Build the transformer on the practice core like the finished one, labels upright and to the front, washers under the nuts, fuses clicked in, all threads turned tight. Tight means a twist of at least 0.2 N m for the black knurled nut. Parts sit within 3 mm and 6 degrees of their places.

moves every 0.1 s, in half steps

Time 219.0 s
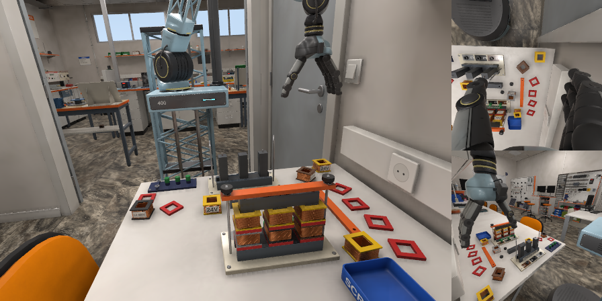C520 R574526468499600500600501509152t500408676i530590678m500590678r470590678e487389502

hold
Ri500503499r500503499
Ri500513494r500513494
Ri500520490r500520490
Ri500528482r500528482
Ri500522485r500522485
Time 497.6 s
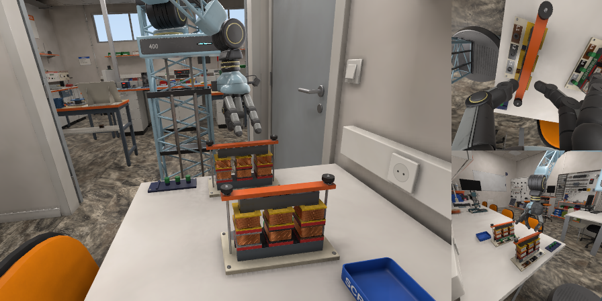C520 R500550443501600497535497406031t500472676i530622659m500526678r470622659e418402421

R392506487500482500500r500503498e410476531
R424512492500488500500e442488521
R458512495501494502500i500502498e471498510
R483508497
Rr500502498
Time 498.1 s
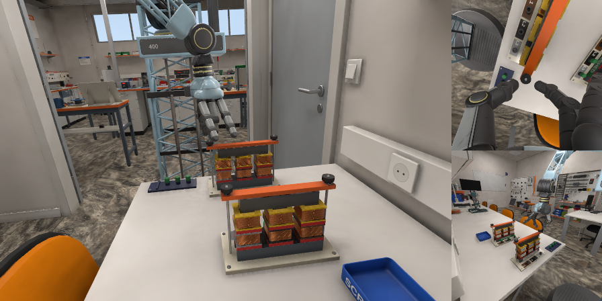C520 R482552440502600498545497411031t500472676i530623659m500526678r470623659e403400426

Ri500503497
hold
R500508500
R501524502
R501532502
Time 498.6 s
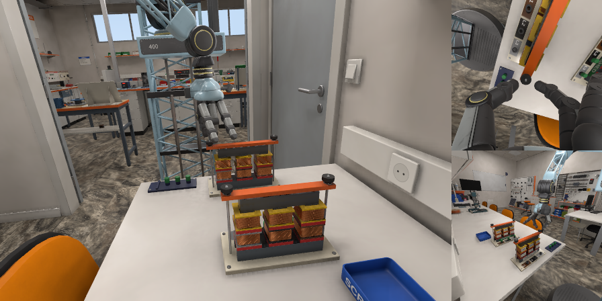C520 R482555441501600498544497410031t500472676i530622659m500526678r470623659e404402425

R502530499498500501500
R500520500
R500510500
R500504500
R500502500
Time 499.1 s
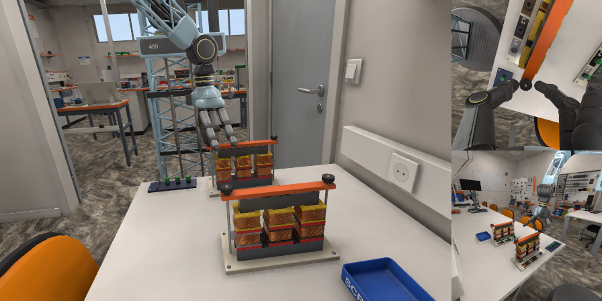C520 R483559440501600497544497410031t500472676i530622659m500526678r470623659e405406423

hold
hold
R500500500500502500500t500501500i500502498m500499500r500502498
R500500500502504499500t500505500m500496500
R498500501502506499500
R498500501500508500500t500505500i500503497m500496500e490510500
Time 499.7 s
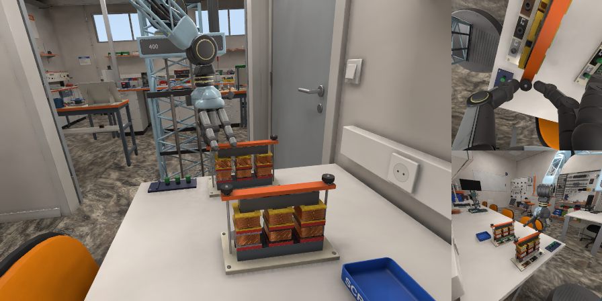C520 R483560441501600498542497409026t500474676i530621660m500523678r470622659e404406423

R500500500500522500500t500499500m500496500e483516500
R500500500500540500500t500501500m500499500
R499500498500564500500t500511496i500502498m500484494r500500499e474528501
R500500500500580500500t500523491i500498501m500469485r500497502
R500500500500588500500t500530486i500495504m500460477r500494505e464544501
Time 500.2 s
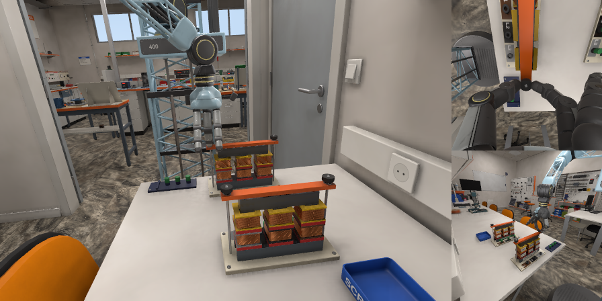C520 R482560441500600498498498400018t500477675i530619662m500518677r470619662e399413423

R500498500500590500500t500527488i500493505m500463480r500494505
R500498500500590500500t500525489i500495504m500466482r500495504e466544504
R500498500498588501500t500524490i500497502m500468484r500495503
R499498498498590501500t500523490i500499500r500496503e469544504
R499498498500590500500m500470485
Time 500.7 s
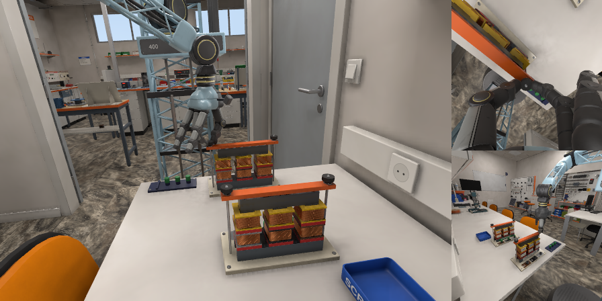C520 R482560441498600499426497433017t500477675i530607671m500518677r470609669e390424424

R501500494499590498500t500522491i500501499r500496502e467542508
R506498488497592499500m500472486r500498501e471542508
R506498481496594501500t500521492m500475488e474542508
R506498474494594502500t500519493m500480491e474542508
R502498467494588502500t500499501i500521484m500511505r500523482e474538511
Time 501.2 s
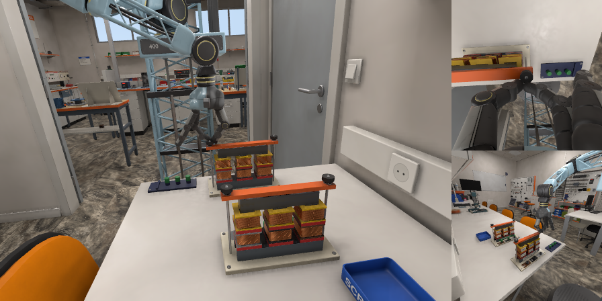C520 R482560445498600503400498507000t500485674i530603673m500502671r470603674e383437426

R498500465494558502500i500523482m500520508
R493500466494524502500m500522509
R490502468494506502500t500496501m500522508
R492506481i500505496m500513504r500505496
R496502498i500505496m500499500r500505496
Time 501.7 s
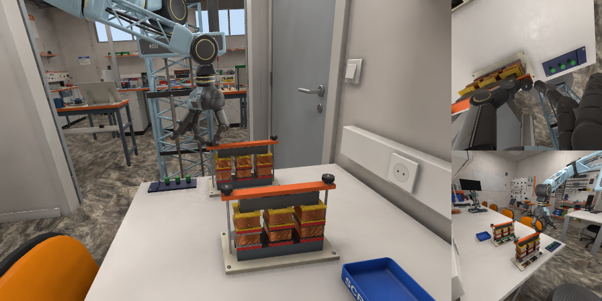C520 R482559441498600501406498533027t500476677i530622660m500527681r470621660e380439427

Rt500503500m500493498
R500500500500500500500t500504499i500501499m500491497r500502498 B500500500
Rt500505499i500501499m500494498
Rt500505499
Rt500506498m500497499
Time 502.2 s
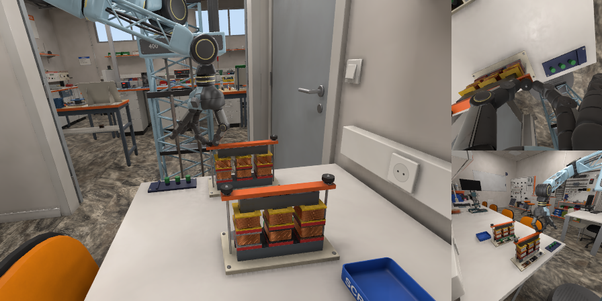C520 R482559441498600501406498534021t500477677i530623658m500521679r470623659e380440427

Rt500506498
Rt500505498m500498499
Rt500501498m500501499r500503497
Rt500497498m500505499
Rt500497498m500506499
Rt500497499m500505500
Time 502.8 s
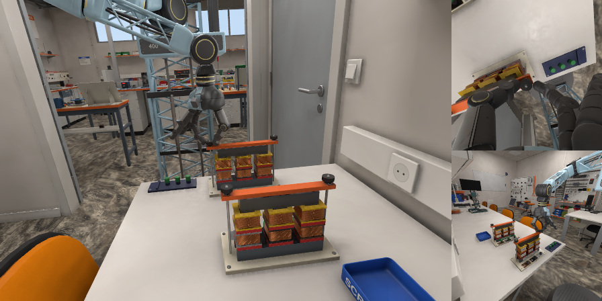C520 R482559441498600501406498534026t500475675i530623658m500524678r470623659e380439427

Rt500497499
Rt500498500
Rt500498501
Rt500499501
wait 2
R500500500500498500500
R500500500500492500500
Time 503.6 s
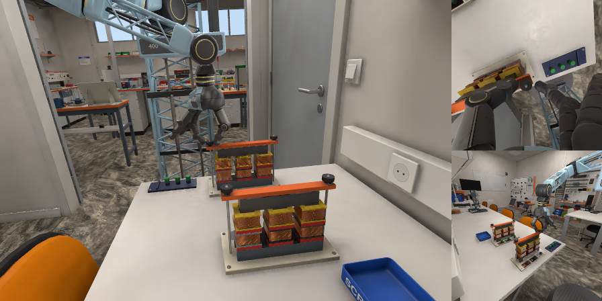C520 R482559441498600501405498532032t500471676i530623658m500526678r470623659e381439427

R500500500500476500500
R500500500500458500500e511482495
R500500500500438500500
R499500498500422500500e519462492
R499500498500414500500
